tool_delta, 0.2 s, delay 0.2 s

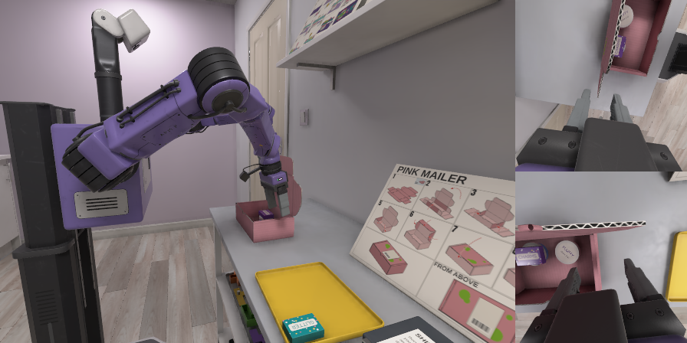R 67 247 771, 19 98 9, 42 0 -91, 74. L 36 131 1052, 4 99 -13, -95 0 -32, 35. Base. Camera 362, 0 16 99, 100 0 0

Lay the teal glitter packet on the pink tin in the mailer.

R471593501508500461500 L500500500500500500500 B500500500
